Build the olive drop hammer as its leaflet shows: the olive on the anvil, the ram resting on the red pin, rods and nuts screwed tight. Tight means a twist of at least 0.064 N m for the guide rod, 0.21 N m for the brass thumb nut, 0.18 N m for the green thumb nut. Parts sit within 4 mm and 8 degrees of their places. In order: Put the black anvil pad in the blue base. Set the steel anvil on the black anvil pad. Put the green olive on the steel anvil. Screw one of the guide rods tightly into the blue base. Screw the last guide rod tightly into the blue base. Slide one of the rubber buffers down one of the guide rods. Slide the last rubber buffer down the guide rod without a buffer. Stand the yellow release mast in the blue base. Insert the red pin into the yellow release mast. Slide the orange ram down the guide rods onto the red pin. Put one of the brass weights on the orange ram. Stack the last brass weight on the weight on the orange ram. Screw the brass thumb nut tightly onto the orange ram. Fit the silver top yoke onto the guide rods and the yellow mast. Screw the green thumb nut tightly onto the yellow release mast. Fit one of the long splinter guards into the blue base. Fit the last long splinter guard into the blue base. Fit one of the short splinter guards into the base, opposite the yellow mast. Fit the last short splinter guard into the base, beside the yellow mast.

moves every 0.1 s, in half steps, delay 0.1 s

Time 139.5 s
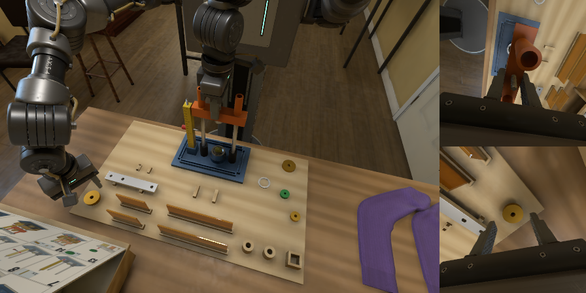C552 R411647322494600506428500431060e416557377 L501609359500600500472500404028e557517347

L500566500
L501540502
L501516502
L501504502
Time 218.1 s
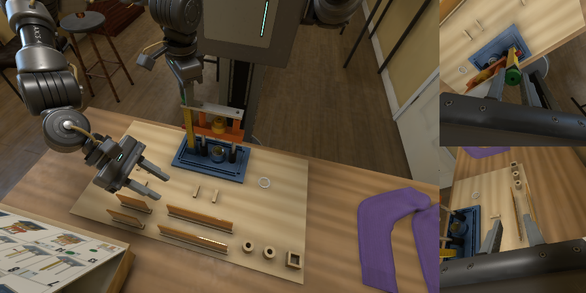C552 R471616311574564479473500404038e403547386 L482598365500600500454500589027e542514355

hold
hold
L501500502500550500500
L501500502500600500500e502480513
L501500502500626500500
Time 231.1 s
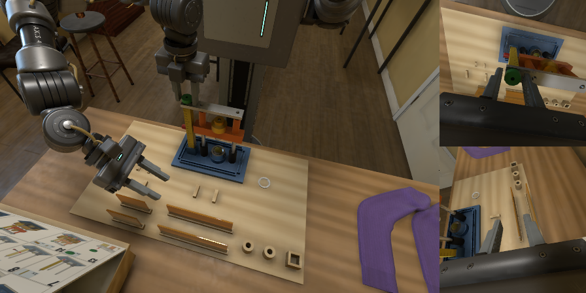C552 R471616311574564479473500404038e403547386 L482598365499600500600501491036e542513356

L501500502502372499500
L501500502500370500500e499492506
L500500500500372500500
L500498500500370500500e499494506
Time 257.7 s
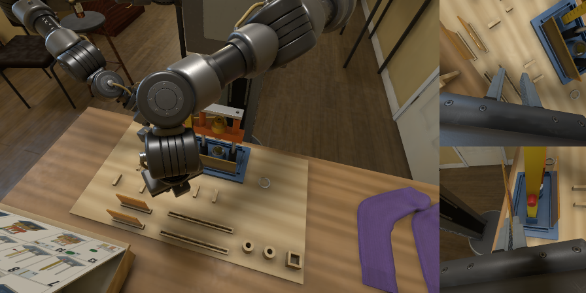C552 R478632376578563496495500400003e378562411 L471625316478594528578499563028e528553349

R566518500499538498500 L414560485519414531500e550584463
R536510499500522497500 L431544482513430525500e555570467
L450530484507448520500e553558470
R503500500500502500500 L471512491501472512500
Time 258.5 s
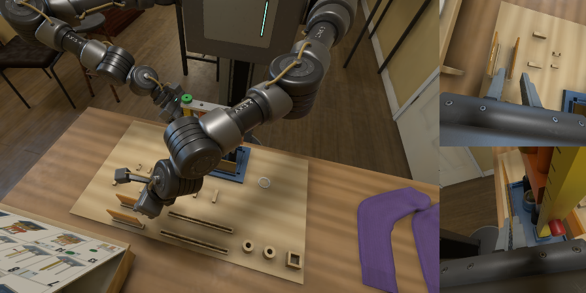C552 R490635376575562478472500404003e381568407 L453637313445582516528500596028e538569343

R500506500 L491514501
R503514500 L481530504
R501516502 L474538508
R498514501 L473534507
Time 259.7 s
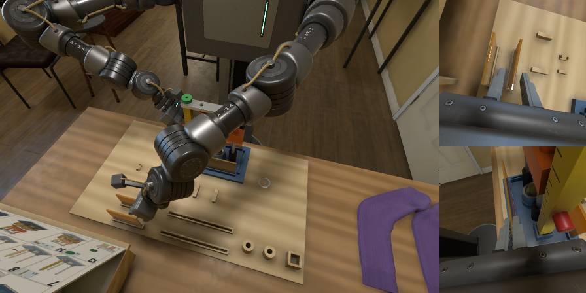C552 R489640376574564479472500404003e382571406 L448645314445582516528500596028e529574349

hold
hold
hold
R500500500500500500511 L500500500501500502472
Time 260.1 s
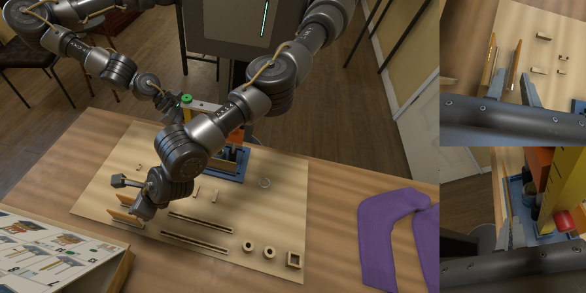C552 R490641376574564479472500404003e382571406 L448645315445582516528500596028e529573349

hold
L500500500500500500500
hold
hold
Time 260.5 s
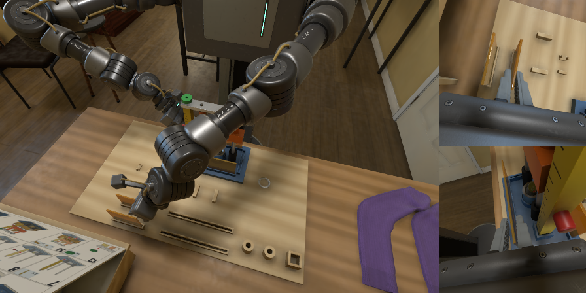C552 R490641376574564479472500404014e382571406 L448645314445582516528500596004e529574349

hold
hold
hold
L501486502
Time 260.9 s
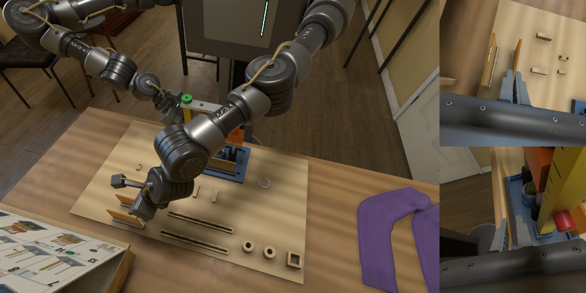C552 R490641376574564479472500404014e382571406 L448645314445582516528500596003e529574349

L501472502
L502464499
L501470502
L500482500
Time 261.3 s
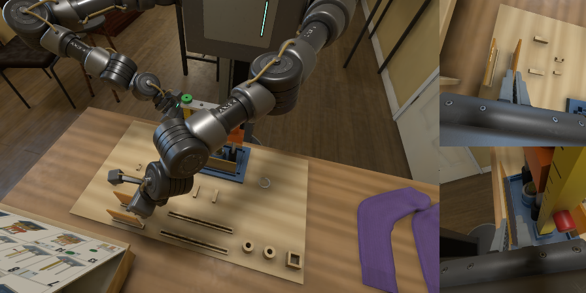C552 R490641376574564479472500404014e382571406 L448639315445582516528500596003e531570347

L500492500
hold
hold
R482482505500500500514 L527496496501506502500
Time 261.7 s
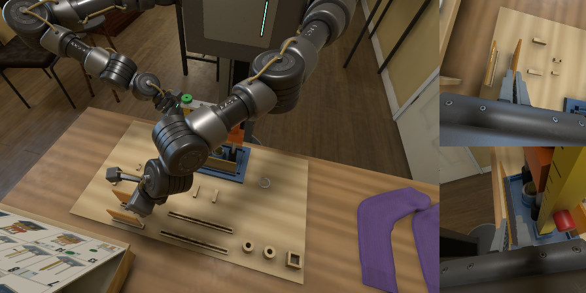C552 R489641376574564479472500404014e382571406 L448638315445582516528500596003e531570347

R461464510 L556492493501514502500
R440448512501500502500e460440555 L593486486501524502500
R431440507503500508500e461426559 L616482487501534502500
R422432489504506517500e475412552 L635482491501542502500
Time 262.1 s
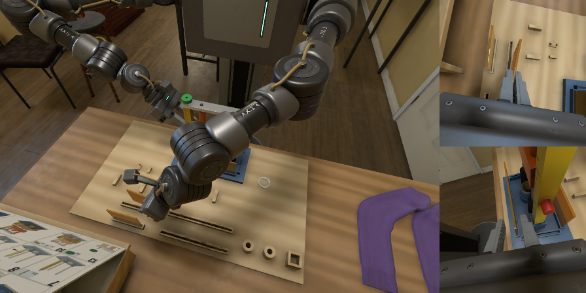C552 R481634378573565479472500404028e377565412 L460637313447581522539500592003e540569341

R417432468508516526500 L641486496501548502500
R412444444514540534500 L645488508501556502500
R411460425518564536500 L645490516503562500500
R417480419523586533500e545410459 L645492526503566500500
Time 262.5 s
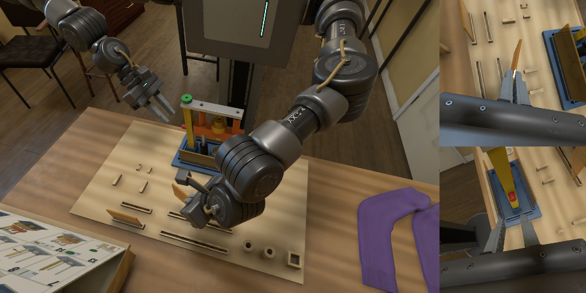C552 R462621369552580470450501414028e375543420 L491634313458581542571501570003e559561334

R424494419524598527500e565416435 L642494532502570499500
R431500422526602523500e583418423 L640496539502574499500
R432502423528604519500e589432421 L633498551502578499500
R432500428530604515500e589448425 L603502577503580500500
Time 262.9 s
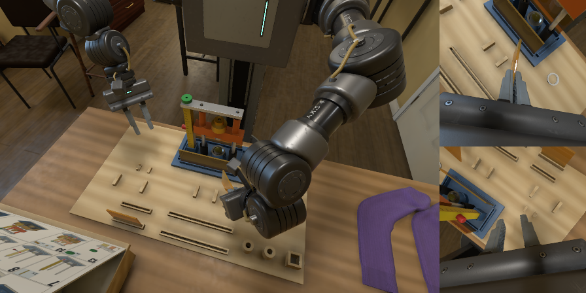C552 R447620354516592464407502464028e389528407 L518633319482580557596501528003e564550334

R435502431533604509500e584466431 L565506603503578500500
R437502434533604501500 L514508617503566498500
R440502435532604497500 L478508615503554498500
R448506436532602490500 L465508593502538499500
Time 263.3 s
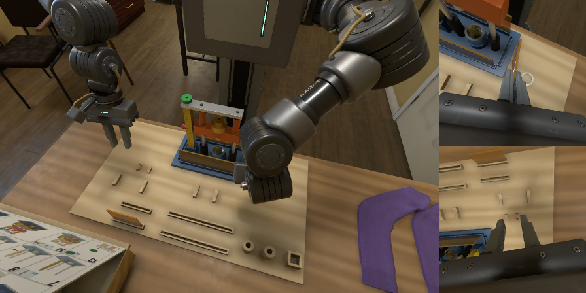C552 R435621341495598483406501533028e402525395 L525635340510579560599500484003e561543336

R459512434533602481500 L470508565502524499500
R472522432532600473500 L484504533500512500500
R488530430529598465500
R501540428523594457500 L501500502501500502500
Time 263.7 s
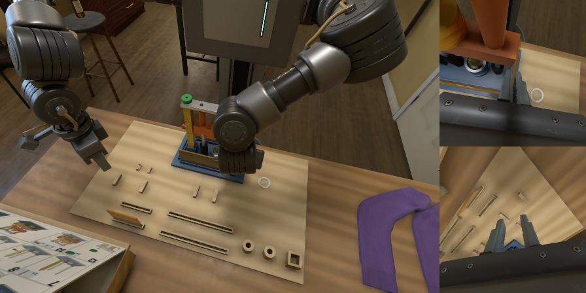C552 R429624328510599505448500586028e411537384 L521636349517579559596500472003e557543337

R510546427517590451500
R513548425509586447500
R513546425503582449500
R508538438497566458500
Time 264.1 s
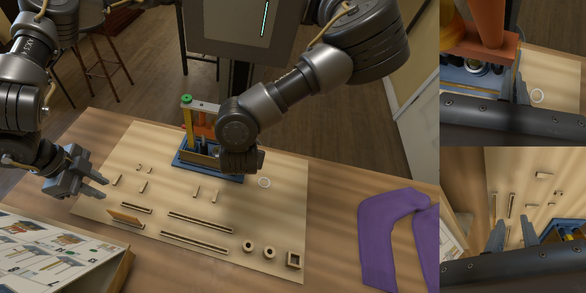C552 R431633314545589498506500600028e415557377 L521636349516579559596501473003e557543337

R505526455494546470500 L500498500
R502512474494524485500
hold
hold
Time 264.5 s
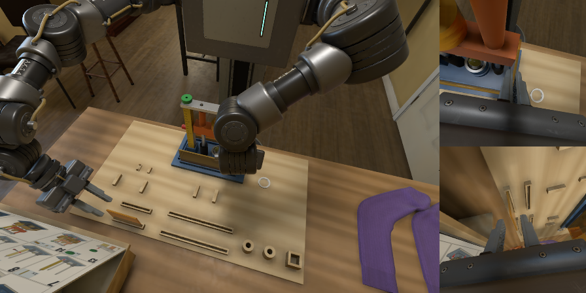C552 R432637308555582485527499596028e411565379 L521636349516579559596501473003e557543337

R499498498
hold
hold
R510514498 L498508501499500498500
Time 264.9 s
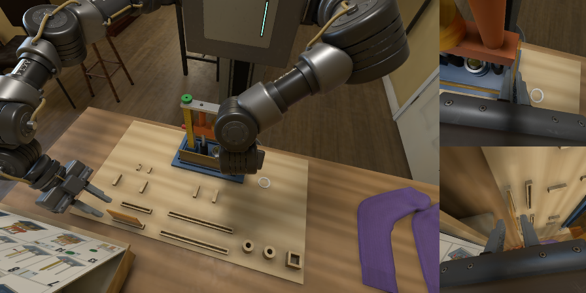C552 R432637307555582485527500596028e411565379 L521636349516579559596501473003e557543337

R521530495 L498514501
R529540492 L498518501
R524536493 L499514498
R517524496 L500508497
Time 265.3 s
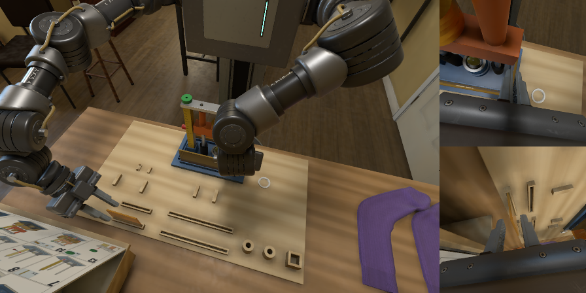C552 R436644306555582485527500596028e414570378 L521639349517579559596500473003e556545337

L499504496
L500506500493500500500
L501508504490500502500
L502510503490500502500
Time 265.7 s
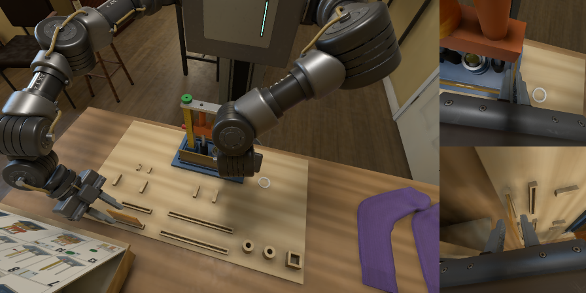C552 R437645306555582484527500596028e415570378 L520640349517581556596499472003e557545336

L501510502
L501508502
hold
hold
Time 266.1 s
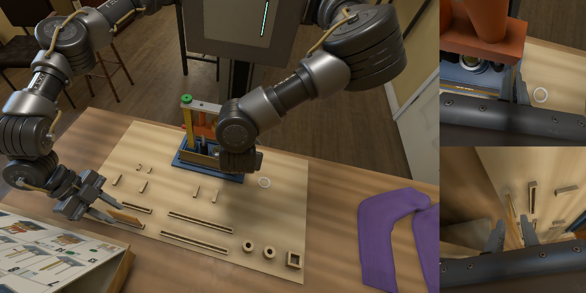C552 R437645306555582484527500596028e414570378 L521641349516582554596499473003e558546336

R501500502500500500472 L501502502500500500511
hold
L500502500
hold
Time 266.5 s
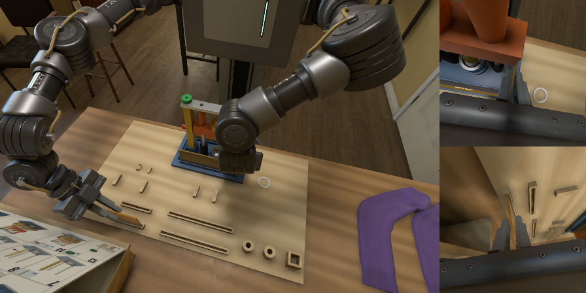C552 R437645306555582484527500596003e414570378 L521642349516582555596499473014e558546336

hold
hold
hold
hold
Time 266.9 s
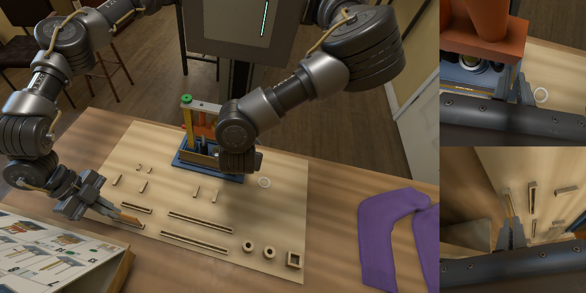C552 R437645306555582484527500596003e414570378 L521642349516582554596499473014e558546336

hold
R500486500
R500472500
R500464500
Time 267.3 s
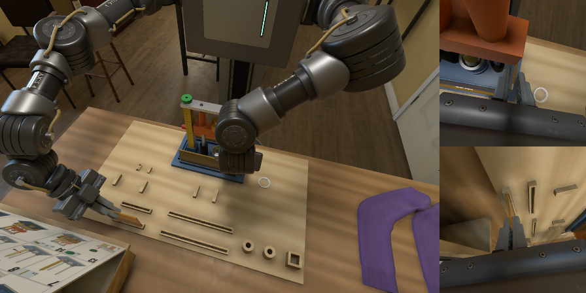C552 R437642306555582484527500596003e414569378 L521642349516582555596499473014e558546336

R500468500
R500480500
hold
hold
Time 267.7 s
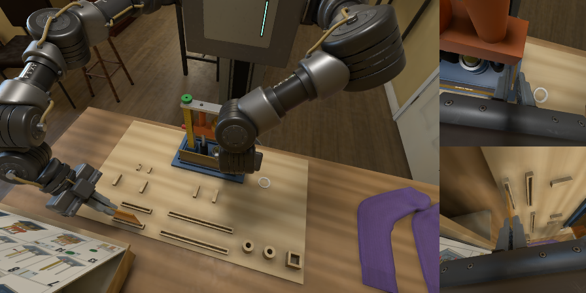C552 R437638306555582485527500596003e413566378 L521642349516582554596499473014e558546336

hold
R495496528500488500500 L498480490500500500517
R492494559499474498500 L494460475
R490488597500456497500 L500442461
R496488623500440497500 L513442456
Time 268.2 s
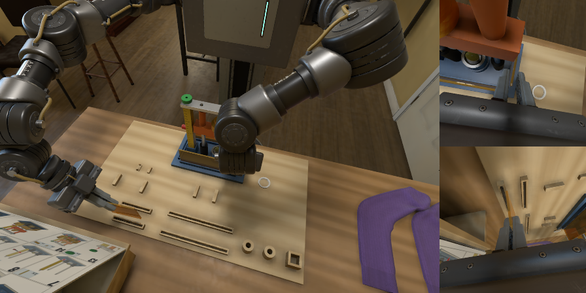C552 R436638313557582490516500599003e406565383 L520637346516582555596499473027e556541337

R512488638500424497500e462458529 L551464462
R532490639502416496500e485452513 L590494471e567496485
R552492630505412497500 L612514478e590512479
R568496618503410498500 L611518481
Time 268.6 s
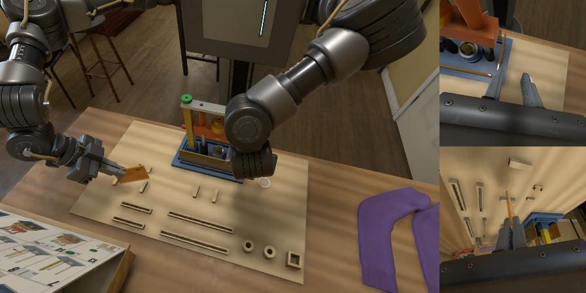C552 R438636336557581515473501596003e400559387 L528631340516582554596499473031e562538337

R583498601503412498500 L587514485
R594498588503414498500 L562508491
R603498567503420498500 L532502497
R608498546503428498500
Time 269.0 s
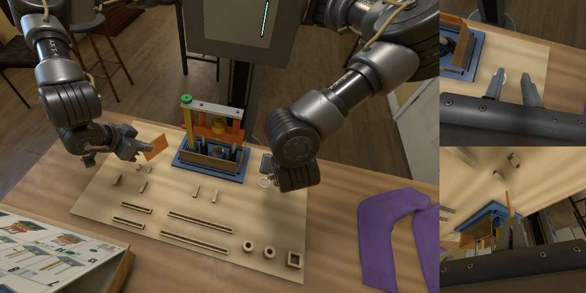C552 R456635358536580549419500559003e416550378 L547634336516582555596500473031e577539334

R592498526503446500500
R565498513503464500500
R533500506502482499500
hold
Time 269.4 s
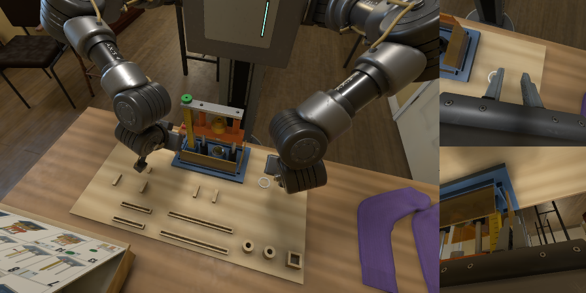C552 R473635363518578559404500529003e434548371 L548634336516582555596500473031e577539334

hold
hold
hold
R503508500498500501500
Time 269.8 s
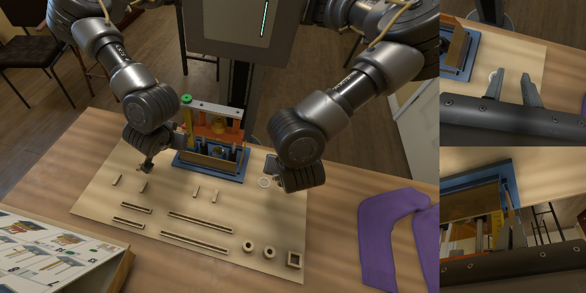C552 R473635363518578560404500528003e434548371 L548634336516582554596499473031e577539334

R500516500497498502500
R500518500
R500514500
R500508497
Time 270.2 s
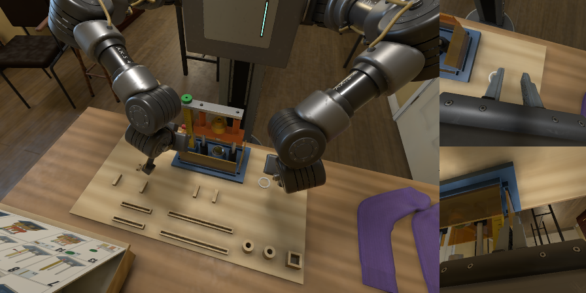C552 R473638363516579559404500527003e434549371 L548634336516582554596499473031e577539334

R498504494498500501500
R499506498494500502500 L500500500
R500508503490500502500
R500510503490500502500
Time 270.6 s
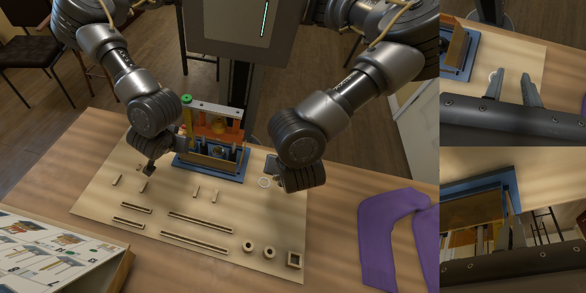C552 R473639362516580558404499527003e435550370 L548634336516582554596499473031e577539334

R500510500
R500508500
R500506500
hold
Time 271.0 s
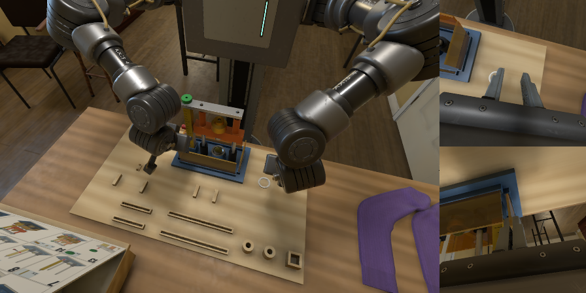C552 R473641363515583555404499527003e432551371 L548634336516582554596499473031e577539334

R500500500
hold
hold
R500500500500500500513
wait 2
